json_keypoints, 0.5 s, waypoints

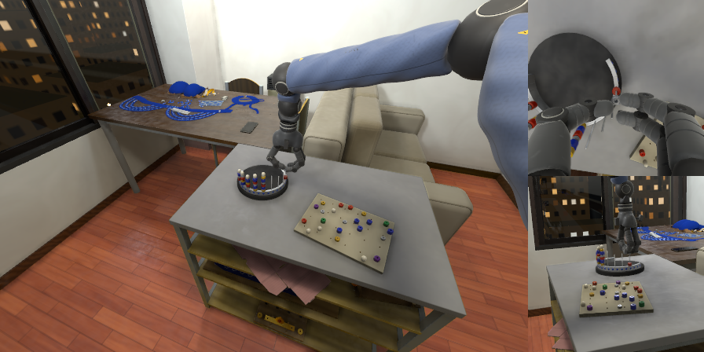R 869 -15 97, 1 -1 -100, -10 -99 1, 5, tips 0 -15 159, 15 14 160, -15 11 159. Base. Camera 144 5 622, 78 7 -62, 9 -100 0
{"arm": {"points": [867.7, -14.0, 217.0, 870.4, -2.5, 96.9, 867.9, -27.3, 97.1], "thumb": [0.0, -15.0, 158.9], "index": [15.2, 13.7, 160.3], "middle": [-15.2, 11.0, 159.3]}, "base": [0.0, 0.0, 0.000]}

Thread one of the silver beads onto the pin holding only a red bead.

{"arm": {"points": [867.6, -14.0, 190.5, 870.2, -4.7, 70.4, 868.1, -25.2, 70.6], "thumb": [0.0, -13.0, 157.8], "index": [15.2, 9.8, 158.3], "middle": [-15.2, 10.5, 159.4]}}
